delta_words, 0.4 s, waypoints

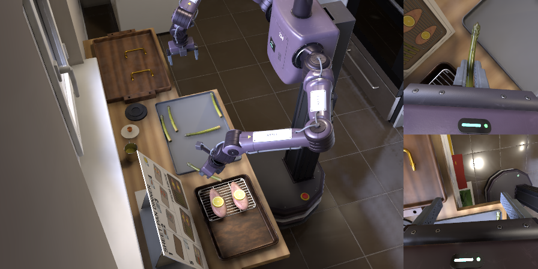R -95 1439 1621, 6 98 17, 97 -9 21, 110. L -6 1513 1042, -38 90 23, 51 0 86, 12. Base. Camera 1592, -1 78 63, 100 1 0

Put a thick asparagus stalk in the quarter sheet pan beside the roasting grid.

L right 73 near 80 ccw 25 close 3 B500500500
